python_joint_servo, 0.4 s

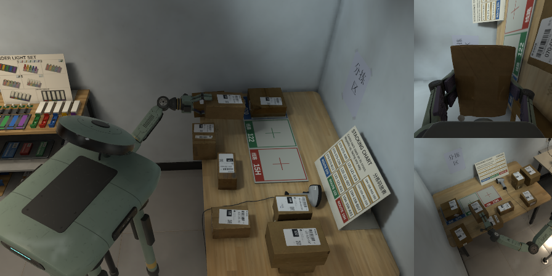R joints -52 66 56 79 61 55 -36, 920 0 234, 52 -85 -10, -5 9 -99, 90. Torso joints 586. Base. Camera -439 -699 1438, 64 34 -69, 46 -89 -1
arm.servo_j([-0.903, 1.153, 0.976, 1.372, 1.071, 0.953, -0.634])
arm.gripper.move(0.090)
torso.move(0.586)
base.move(0.000, 0.000, 0.000)

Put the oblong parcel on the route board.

arm.servo_j([-0.871, 1.169, 1.093, 1.566, 1.194, 0.760, -0.839])
arm.gripper.move(0.082)
